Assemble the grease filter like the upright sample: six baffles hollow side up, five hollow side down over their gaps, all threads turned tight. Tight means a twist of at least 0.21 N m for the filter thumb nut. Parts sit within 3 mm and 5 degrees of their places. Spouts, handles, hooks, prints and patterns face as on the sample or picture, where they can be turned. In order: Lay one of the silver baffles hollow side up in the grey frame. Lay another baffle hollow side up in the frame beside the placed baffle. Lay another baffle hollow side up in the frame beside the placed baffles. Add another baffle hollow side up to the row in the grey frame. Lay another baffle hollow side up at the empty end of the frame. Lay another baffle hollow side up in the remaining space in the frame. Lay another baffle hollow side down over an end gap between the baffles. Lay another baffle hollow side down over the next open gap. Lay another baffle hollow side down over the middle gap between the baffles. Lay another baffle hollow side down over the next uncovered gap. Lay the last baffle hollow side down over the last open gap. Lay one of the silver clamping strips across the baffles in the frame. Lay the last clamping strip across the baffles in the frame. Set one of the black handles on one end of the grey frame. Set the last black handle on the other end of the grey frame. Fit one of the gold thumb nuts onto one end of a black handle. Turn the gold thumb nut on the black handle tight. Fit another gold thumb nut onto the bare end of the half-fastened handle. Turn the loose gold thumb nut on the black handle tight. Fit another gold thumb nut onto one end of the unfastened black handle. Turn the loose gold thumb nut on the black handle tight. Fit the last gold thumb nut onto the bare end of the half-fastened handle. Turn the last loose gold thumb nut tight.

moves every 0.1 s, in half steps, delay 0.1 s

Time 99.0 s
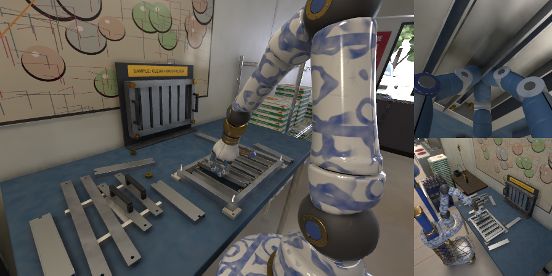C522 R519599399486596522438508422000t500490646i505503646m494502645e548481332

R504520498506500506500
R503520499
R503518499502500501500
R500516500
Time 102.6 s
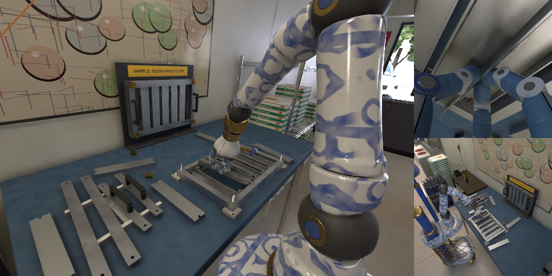C522 R520595398487597521439509421000t500490646i504503646m494502646e550480329

R500504500
R500508500498500499500
R500510500
R499510502
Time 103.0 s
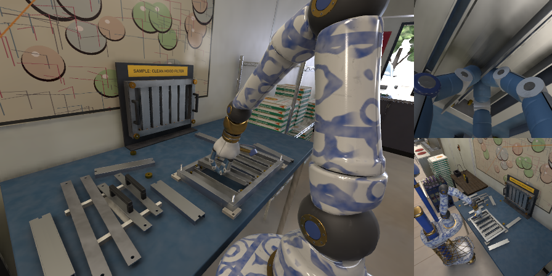C522 R520597398487597521439509421000t500490646i504503646m494502646e549480331

R497508501
R496506502
R498508503502500501500
R500512500503502502500
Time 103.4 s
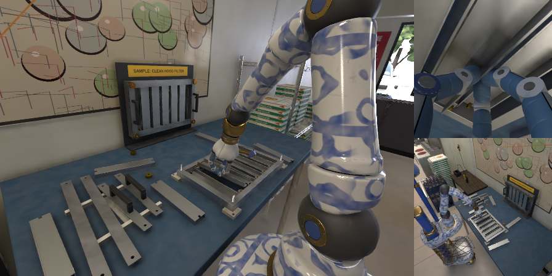C522 R519599399487597521439509421000t500490646i504503646m494502645e548481332

R501516498504500505500
R502520497506500506500
R504520498504500505500
R503518499
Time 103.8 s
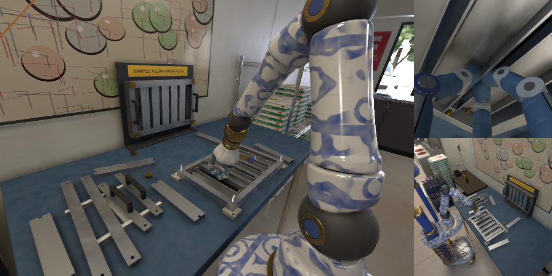C522 R519603398484596524439509422000t500490646i504503646m494502645e549481334

R500514500
R500512500
R500508500
R500506500
